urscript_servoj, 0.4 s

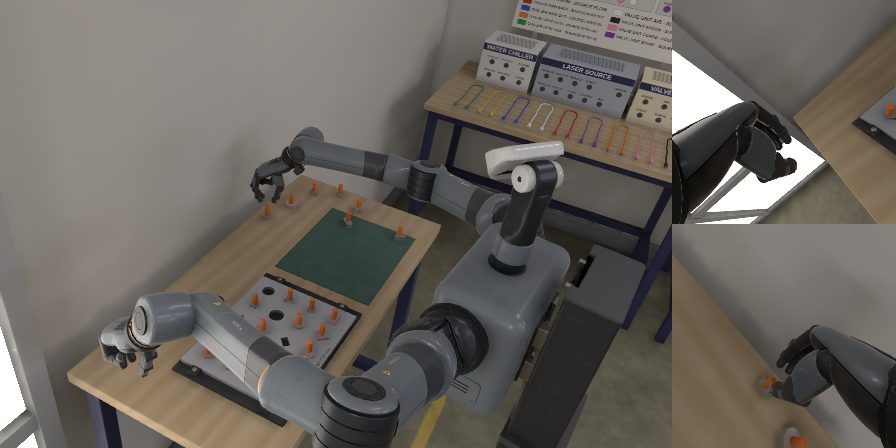R joints 72 40 -60 45 84 -52 -9, 799 -252 73, 0 0 -100, 91 41 0, 22, tips 17 27 124, 25 66 125, 6 66 125, -13 40 66. L joints 50 119 -57 120 94 -41 26, 522 456 187, 0 1 -100, -100 0 0, 23, tips 17 -27 124, 25 -66 125, 6 -66 124, -13 -40 66. Torso joints 634. Base. Camera -109 901 1043, 41 -71 -58, -82 -56 10
servoj([1.2632, 0.7004, -1.0545, 0.7832, 1.4743, -0.9034, -0.1515]) # right
rq_move(196) # right
set_thumb([0.017, 0.027, 0.124]) # right
set_index([0.025, 0.066, 0.125]) # right
set_middle([0.006, 0.066, 0.125]) # right
set_ring([-0.013, 0.040, 0.066]) # right
servoj([0.8754, 2.0767, -0.9903, 2.0945, 1.6465, -0.7136, 0.4463]) # left
rq_move(195) # left
set_thumb([0.017, -0.027, 0.124]) # left
set_index([0.025, -0.066, 0.125]) # left
set_middle([0.006, -0.066, 0.124]) # left
set_ring([-0.013, -0.040, 0.066]) # left
set_torso([0.634])
set_base([0.000, 0.000, 0.0000])

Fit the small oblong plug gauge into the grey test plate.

servoj([1.2566, 0.7050, -1.0582, 0.7960, 1.4653, -0.8961, -0.1411]) # right
rq_move(197) # right
set_index([0.026, 0.066, 0.125]) # right
set_middle([0.006, 0.065, 0.125]) # right
servoj([0.8757, 2.0767, -0.9906, 2.0939, 1.6483, -0.7135, 0.4448]) # left
set_ring([-0.013, -0.041, 0.066]) # left
set_base([0.000, 0.000, -0.0003])
